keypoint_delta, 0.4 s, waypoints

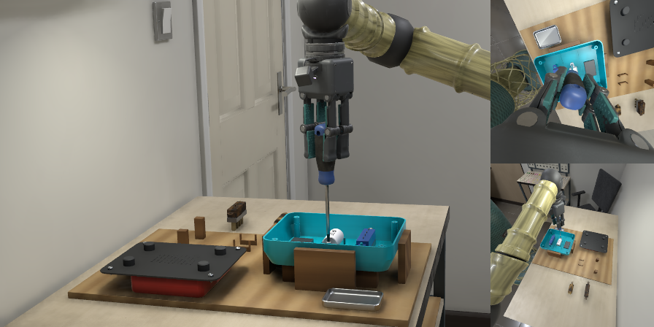R 125 249 1301, -1 100 -1, -64 0 77, 31. Base. Camera 1339, -1 20 98, 100 4 0

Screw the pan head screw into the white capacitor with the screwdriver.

R498504501468500518538500480 B501500500
